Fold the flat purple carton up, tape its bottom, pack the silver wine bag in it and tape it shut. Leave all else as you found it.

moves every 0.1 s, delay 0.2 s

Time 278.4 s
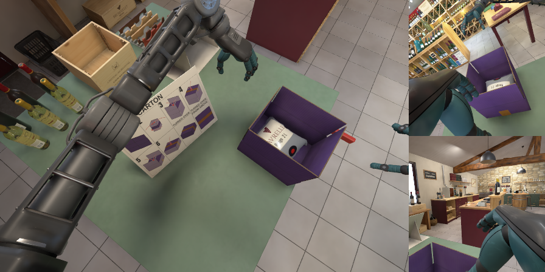C568 R618612286458570558548464580096t515490623i521603625m504604625r487604622e595628166 L522616350505600499405505532069t515495624i521411625m504412625r487411622e447589293 E508569

hold
Lt505498501i500497500m500499500
Lt529483500i501485497m500489501r500496500
Lt552457488i503466488m500470499r499484498
Lt552434469i505455478m500448486r497468493
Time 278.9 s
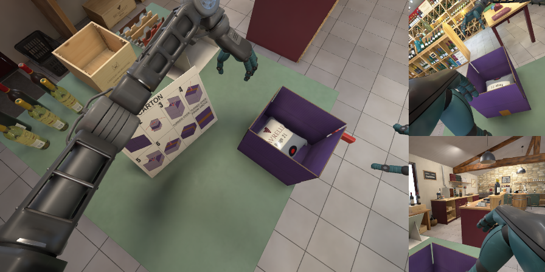C568 R618612286458570557548464580096t515490623i521603625m504604625r487604622e595628166 L522616350505600499405505532069t523492625i521407625m504409626r487410622e446589293 E508569

Lt523423455i504465480m501452481r496452479
Lt493438459m501470483r496462479
Li501493493m501487489r498478484
Lt486487493i501495494m500492492r499492492
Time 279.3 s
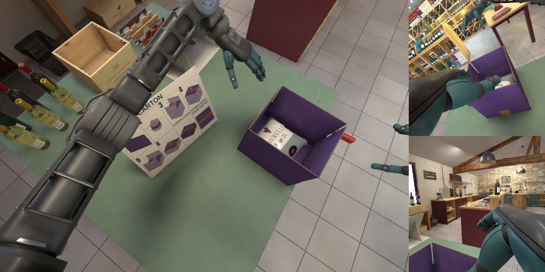C568 R618612286458570557548464580096t515490623i521603625m504604625r487604622e595628166 L522616350505600499405505532045t577421589i526364605m504357612r484369610e446589293 E508569

Lt491495499i501495494
Rt505503501i500503499 Lt495498499
Rt531521502i501508497m500508499r500503499 Lt497498499
Rt555551490i503524488m500522496r499512496
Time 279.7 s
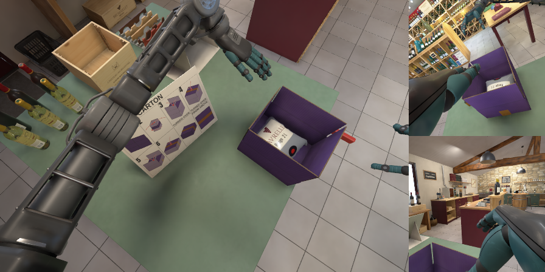C568 R618612286458570557548464580096t516490624i521604625m504604625r487604622e595628166 L522616350505600499405505532030t556397575i527357597m504347602r482355598e446589293 E508569

Rt554578470i505535475m500539486r497529486
Rt521588454i504528479m500535483r496530484
Rt488570459m500526482r496527480 Lt501500500
Ri501506494
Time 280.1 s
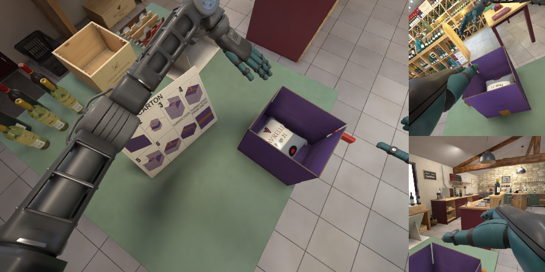C568 R618612286458570557548464580069t577549608i525632609m504634618r486624614e595628166 L522616350505600499405505532030t556396574i527357597m504347602r482355597e446589293 E508569

Rt488512492i500499501m500505496
Rt495495505i494478518m500483512r500493506 Lt497499500
Rt494479512i491445529m500429520r502453522
Rt483466512i492420522m501399488r505410505
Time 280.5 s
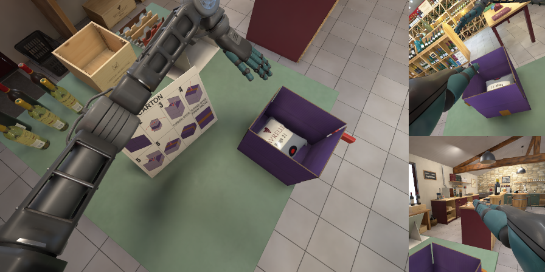C568 R618612286458570557548464580027t559600577i525637604m504649607r483643599e595628166 L522616350505600499405505532030t557396574i527357597m504347602r482355597e446589293 E508569

Rt471457503i497431509m502415460r507409466 Lt501500500
Rt471462494i499461499m502459455r506443447 Lt501501500
Rt480476494i500487498m501491477
Rt489487498i500496499m501498493 Lt501500500
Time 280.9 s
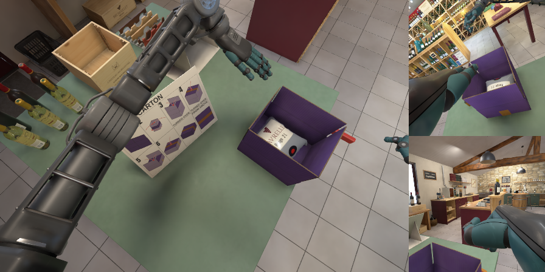C568 R618612286458571557548464580000t538564587i517560628m505547591r489546593e595628166 L522616350505600499405505532029t555396574i527357597m504347602r482355597e446589293 E508569

Rt496496499m500499495r500500496 Lt499499500
R500502500t497498499i500496499m500500496 L500502500
R500506500t498498498i500495499e501504499 L500507500t501500500e500506500
R500513500t499499498e502512499 L500513500t501500500e500513500
